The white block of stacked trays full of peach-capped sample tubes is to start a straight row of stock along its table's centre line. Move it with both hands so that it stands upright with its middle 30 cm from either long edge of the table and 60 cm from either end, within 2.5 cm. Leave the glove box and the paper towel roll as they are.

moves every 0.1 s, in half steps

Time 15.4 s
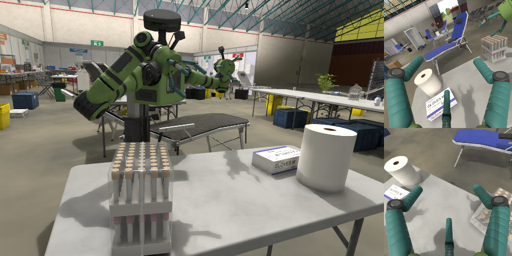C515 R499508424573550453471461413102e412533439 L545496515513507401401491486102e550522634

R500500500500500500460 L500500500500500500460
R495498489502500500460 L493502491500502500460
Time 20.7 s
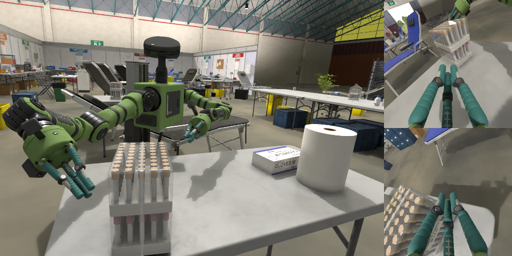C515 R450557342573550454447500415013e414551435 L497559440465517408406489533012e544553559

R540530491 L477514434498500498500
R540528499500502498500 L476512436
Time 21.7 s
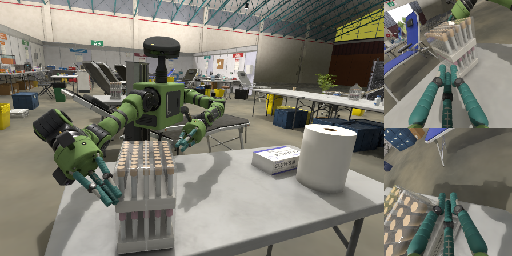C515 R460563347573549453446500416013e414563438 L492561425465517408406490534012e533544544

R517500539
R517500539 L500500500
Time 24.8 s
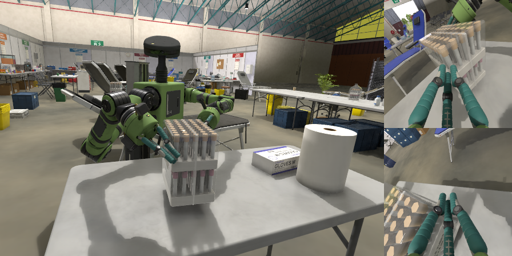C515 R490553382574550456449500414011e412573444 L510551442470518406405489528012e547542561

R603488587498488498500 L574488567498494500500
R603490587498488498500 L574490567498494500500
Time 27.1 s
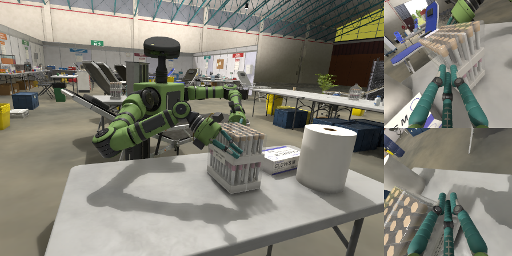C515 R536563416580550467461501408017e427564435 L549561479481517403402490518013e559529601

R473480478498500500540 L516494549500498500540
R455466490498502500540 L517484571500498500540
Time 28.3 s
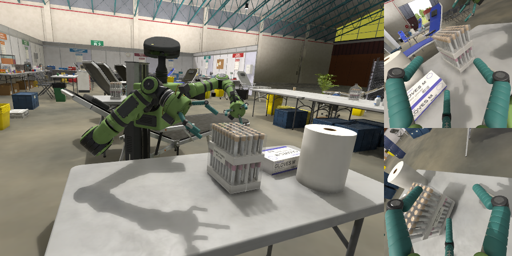C515 R511543418580549465460500408102e416564438 L556552515484517403402490514102e549516633

hold
R500502500
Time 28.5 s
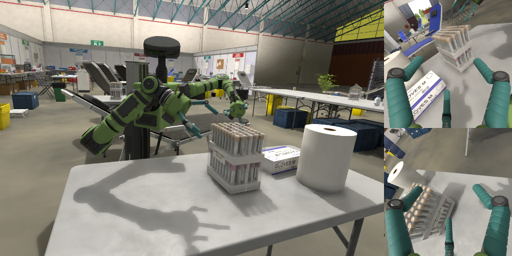C515 R511543418580549465460500408102e416564438 L556552515484517403402490514102e549516633

hold
hold
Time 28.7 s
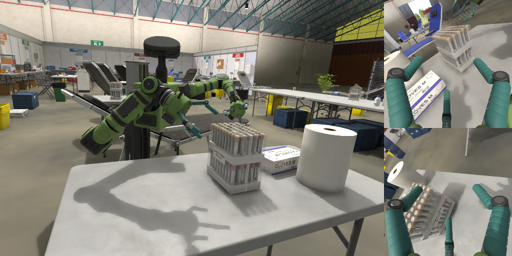C515 R511543418580549465460500408102e416564438 L556552515484517403402490514102e549516633

hold
hold
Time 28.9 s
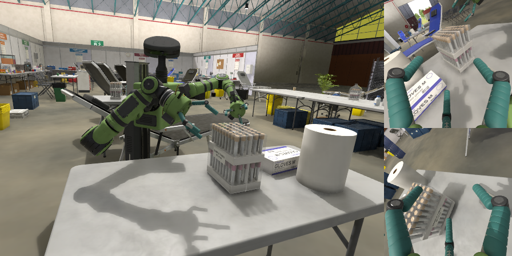C515 R511543418580549465460500408102e416564438 L556552515484517403402490514102e549516633

hold
hold
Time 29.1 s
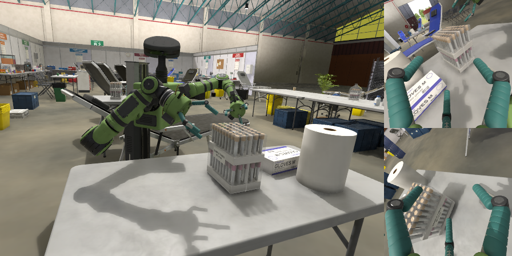C515 R511543418580549465460500408102e416564438 L556552515484517403402490514102e549516633

done
